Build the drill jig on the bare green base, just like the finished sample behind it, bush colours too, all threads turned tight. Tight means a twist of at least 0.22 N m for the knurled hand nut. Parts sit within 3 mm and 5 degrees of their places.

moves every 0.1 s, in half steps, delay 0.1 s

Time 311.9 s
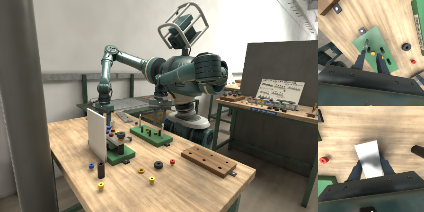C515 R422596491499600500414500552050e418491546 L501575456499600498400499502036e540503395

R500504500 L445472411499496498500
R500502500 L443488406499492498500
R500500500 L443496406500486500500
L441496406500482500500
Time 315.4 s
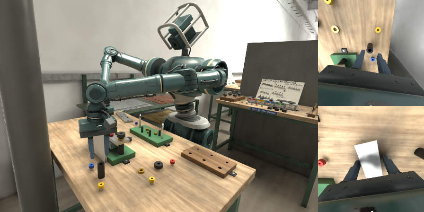C515 R422598491500600500414500552066e418492546 L452580379500600500413500451036e522516404

R500438500
R500472500
R502514499
R500528500
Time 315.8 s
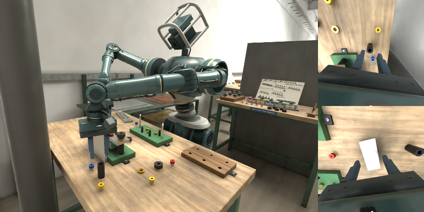C515 R422587491500600500414500551066e420487551 L453580379500600500413500451036e522516404

R500518500
R500508500
R500504500
hold
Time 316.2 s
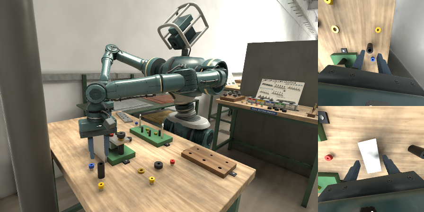C515 R422591491500600500414500551066e419489549 L452580379500600500413500451036e522516404

R500502500
hold
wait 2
R500510500
R498522501
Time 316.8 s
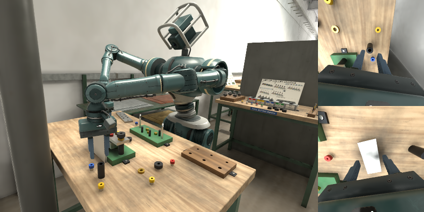C515 R422592491500600500414500551066e419489548 L452580379500600500413500451036e522516404

R498530501
R498530501499500503500
R501522502
R501512502500500500500
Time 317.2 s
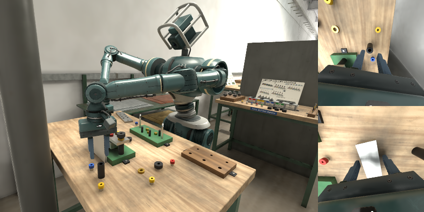C515 R422597491500600500414500552066e418492546 L452580379500600500413500451036e522516404

R502504499
hold
R500500500
R500500500500500500460
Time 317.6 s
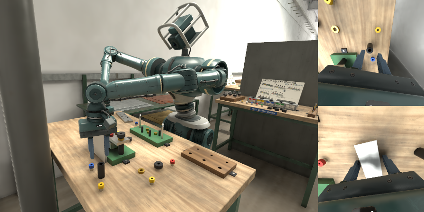C515 R422599491500600500414500552066e418492545 L452580379500600500413500451036e522516404

R500500500500500500460
R500500500500500500460
R500500500500500500460
R500500500500500500490
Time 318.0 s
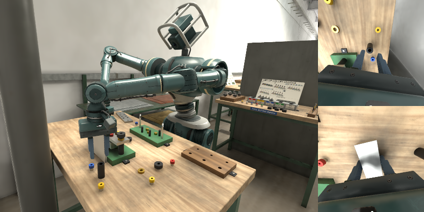C515 R422599491500600500414500552050e418492545 L452580379500600500413500451036e522516404

R500500500500500500490
R500500500500500500490
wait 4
R500478500
R500460500
R499480498e500496513
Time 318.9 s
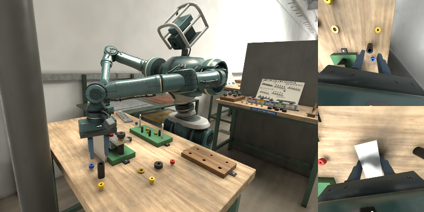C515 R422596491500600500414500552050e418492546 L452580379500600500413500451036e522516404

R502514499
R500526500
R499516498
R502506499
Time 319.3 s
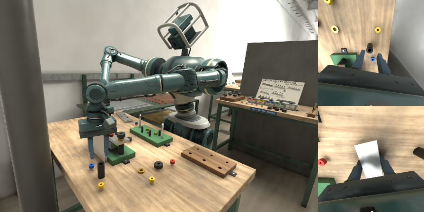C515 R422598491500600500414500552050e418492546 L452580379500600500413500451036e522516404

hold
R500500500
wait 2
R500502500500498500516
hold
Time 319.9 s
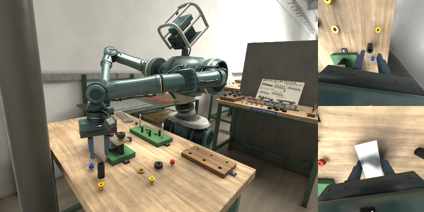C515 R422599491500600500414500552050e418493546 L453580379500600500413500451036e522516404

hold
hold
hold
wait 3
R500480500
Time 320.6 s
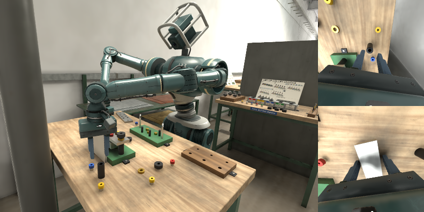C515 R422599491500600500414500551066e418493546 L452580379500600500413500451036e522516404

R500458500
R500440500
R500440500
R500474500
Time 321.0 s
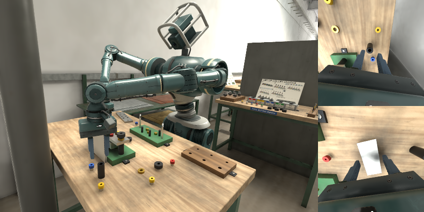C515 R422592491500600500414500551066e419489549 L452580379500600500413500451036e522516404

R500514500
R498528501
R500518500
R500508500
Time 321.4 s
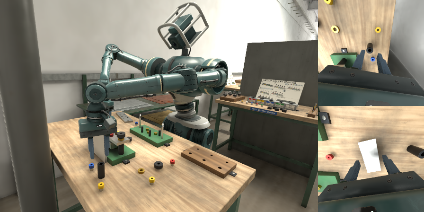C515 R422591491500600500414500551066e419489549 L452580379500600500413500451036e522516404

hold
hold
hold
hold
R500512500500502500500
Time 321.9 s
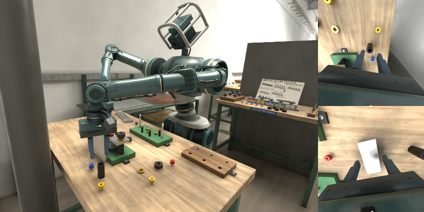C515 R422592491500600500414500551066e419489549 L452580379500600500413500451036e522516404

R500524500
R500530500
R500528500
R500522500
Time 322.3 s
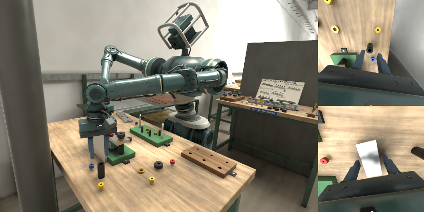C515 R422596491500600500414500552066e418491547 L452580379500600500413500451036e522516404

R500514500
hold
hold
hold
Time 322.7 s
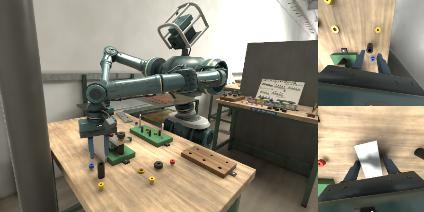C515 R422599491500600500414500552066e418493545 L452580379500600500413500451036e522516404

R500500500500502500460
R500500500500502500460
R500500500500500500460
R500500500500500500460
R500500500500500500490
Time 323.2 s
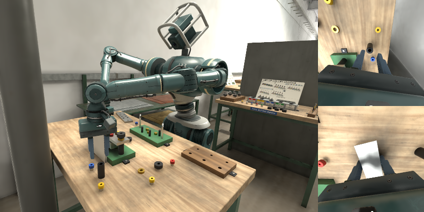C515 R422599491500600500415500552050e418493545 L452580379500600500413500451036e522516404

R500500500500500500490
R500500500500500500490
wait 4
R500466500
R500430500
R499400498
R499386498
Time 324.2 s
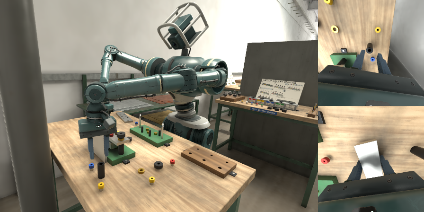C515 R422592491500600500415500552050e419489548 L452580379500600500413500451036e522516404

R499380498e520462550
R499384498e520468544
R499402498e520472531
R499422498
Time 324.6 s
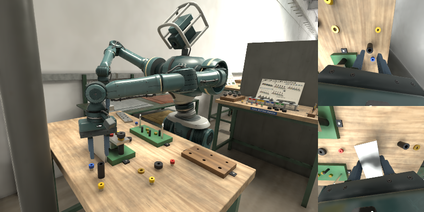C515 R422569491500600500415500552050e423481558 L452580379500600500413500451036e522516404

R500456500
R500482500
hold
R499498498
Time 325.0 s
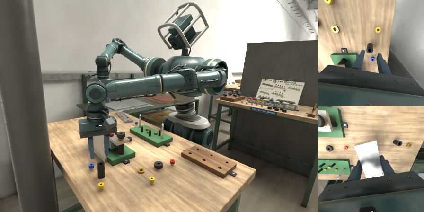C515 R422559491500600500415500552050e426478561 L452580379500600500413500451036e522516404

hold
R498496501500502500500 L500500500
R494494508500506500500
R487492517500512500500
R482488526500518500500
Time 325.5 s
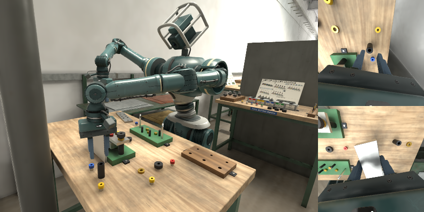C515 R421558492500600500416500555050e426478562 L452580379500600500413500451036e522516404

R476484534500524500500e508498535
R474484541500530500500e513498542
R472482548500534500500e515500548
R473482554500538500500e516506552
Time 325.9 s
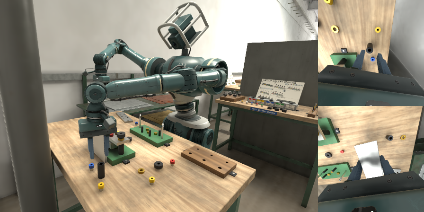C515 R416556499500600500428500569050e427478569 L452580379500600500413500451036e522516404

R472482559500542500500e519508555
R475486562502546499500e519512555
R480488562503548501500e520516557
R486492562501550502500e522520556
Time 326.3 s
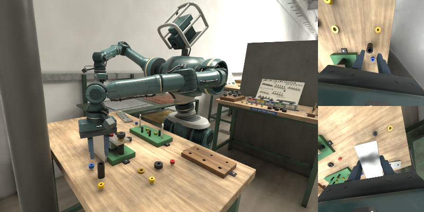C515 R411553512501600500453501588050e431480580 L452580379500600500413500451036e522516404

R492498560500552500500e524524555
R497502558502552499500
R502508552502552499500
R507514544500554500500e515542543
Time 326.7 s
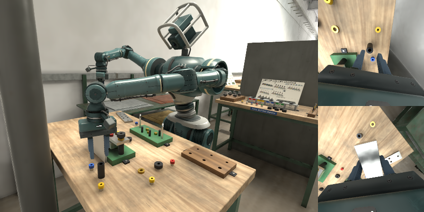C515 R409553524500600500489500599050e436485592 L452580379500600500413500451036e522516404

R515520535500554500500e510556539
R521524524502552499500e502566531
R523524511502546499500e497572522
R523522498500538500500e491576512
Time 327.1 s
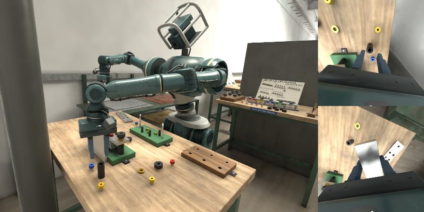C515 R413558531500600500527500596050e438497601 L452580379500600500413500451036e522516404

R525520491500532500500e488572502
R524516485500528500500e485558493
R524514479500526500500
R525512474499524498500
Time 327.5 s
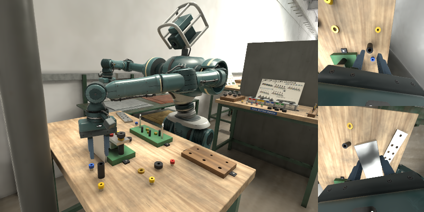C515 R417562529500600500548500588050e436511601 L452580379500600500413500451036e522516404

R526510472499520498500e479540478
R525506470500518500500e478532474
R522502467500516500500e477524472
R520500467500516500500e478518474
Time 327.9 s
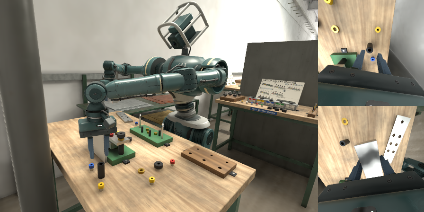C515 R422565522500600500561500579050e432519597 L452580379500600500413500451036e522516404

R519498470500514500500e480510473
R518494472500512500500e482510473
R517494475500508500500e484504478
R514494480500508500500e487502481
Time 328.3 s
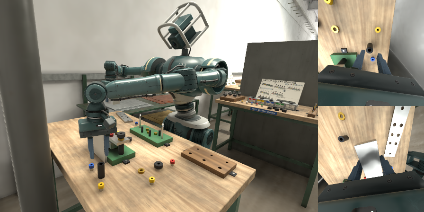C515 R426565516500600500568500573050e428522591 L452580379500600500413500451036e522516404

R511492483498506501500e491500486
R508492487497506499500e493500487
R507494489499504498500e493498487
R504496492e495498491
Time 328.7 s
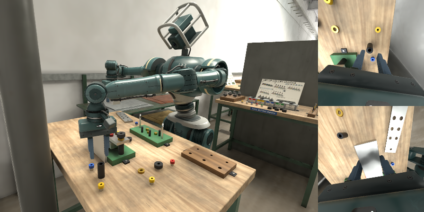C515 R428564513500600500571500570050e426523587 L452580379500600500413500451036e522516404

hold
hold
hold
R521484486
R545472471
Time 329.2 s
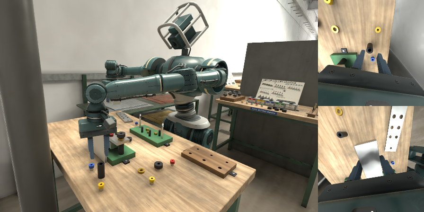C515 R428564512500600500572500570050e425522586 L452580379500600500413500451036e522516404

R571480454
R586498444
R593508439e469518394
R595510439500502500500e472494391
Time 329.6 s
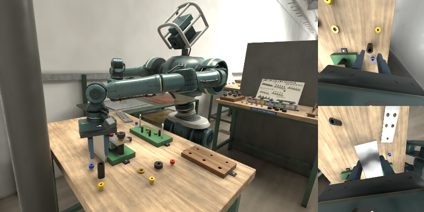C515 R441561504500600500572500570050e419527573 L452580379500600500413500451036e522516404

R595512439e481488381
R595512439e491486374
R595512439e503486370
R593512439e515494369
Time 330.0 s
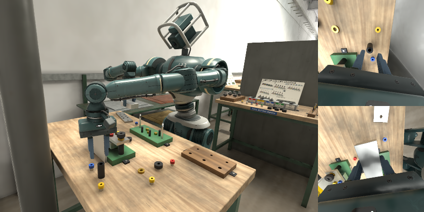C515 R460564490499600500572500569050e415525548 L452580379500600500413500451036e522516404

R593514439e530508370
R593518439e539514378
R588534443e547520392
R578548451e548528413
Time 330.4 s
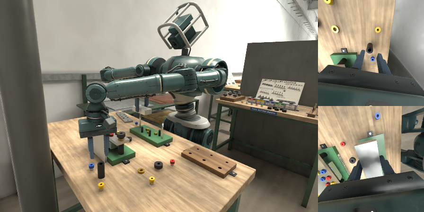C515 R480568477499600500572501569050e420526520 L452580379500600500413500451036e522516404

R552558467e535534449
R524558485
R507540495
R500520500
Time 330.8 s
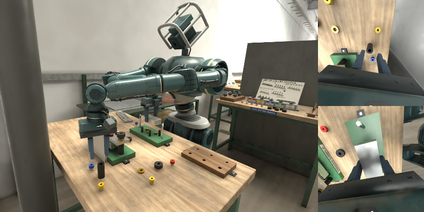C515 R491579470499600500572501569050e427532508 L452580379500600500413500451036e522516404

R499506498
hold
R500500500
hold
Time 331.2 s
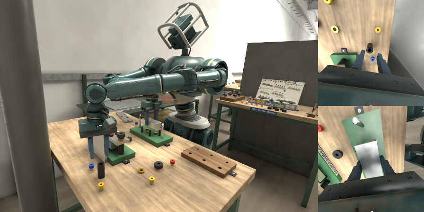C515 R491582469500600500572501569050e427534508 L452580379500600500413500451036e522516404

hold
hold
R498510501
R497524503
R497530503501498502500
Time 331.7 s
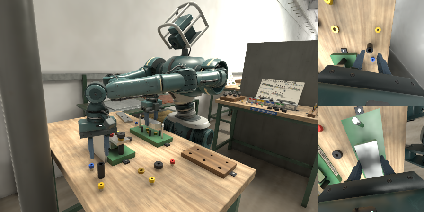C515 R491583470500600500572501569050e427535509 L452580379500600500413500451036e522516404

R496526501
R497518499
R499510498
R501504497
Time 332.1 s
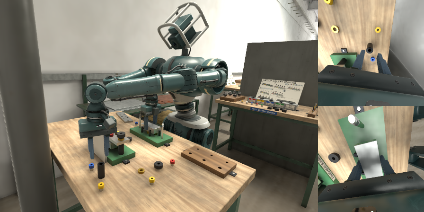C515 R490589470499600500572501570050e428537510 L452580379500600500413500451036e522516404

R501500496
hold
R499500498
hold
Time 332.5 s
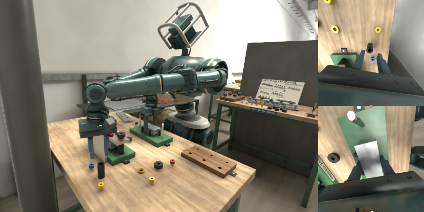C515 R490590469499600500572501570050e428538509 L452580379500600500413500451036e522516404

hold
R500502500498500501510
hold
hold
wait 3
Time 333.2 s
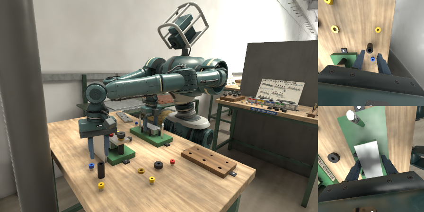C515 R490590469498600499572502570060e428538510 L452580379500600500413500451036e522516404

R500478500
R494456500
R461452503
R424464508500500500476
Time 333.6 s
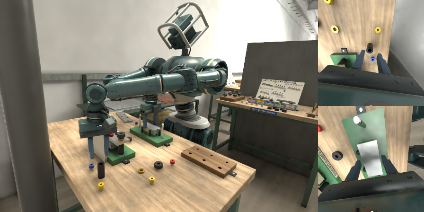C515 R489584469498600499572502570060e427535509 L452580379500600500413500451036e522516404

R396478511
R388486512
R386492513
R386494513
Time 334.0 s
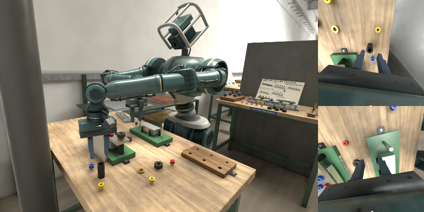C515 R468580472499600499572501570036e419530525 L452580379500600500413500451036e522516404

R384494514
R384492514
R386492519
R387492527
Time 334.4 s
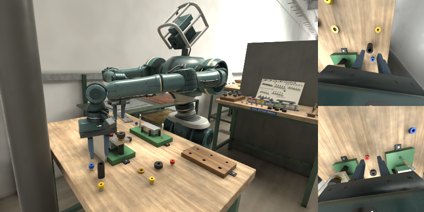C515 R444578475499600500572501570036e415527543 L452580379500600500413500451036e522516404

R391492539
R397492549
R402490560
R407490567
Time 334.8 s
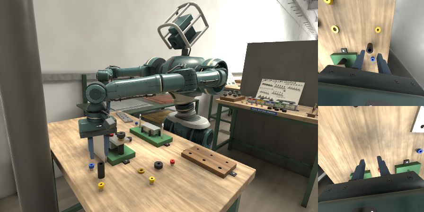C515 R422577484499600500572501570036e415524558 L452580379500600500413500451036e522516404

R409492573
R412494576502502499500
R414504575
R420518569
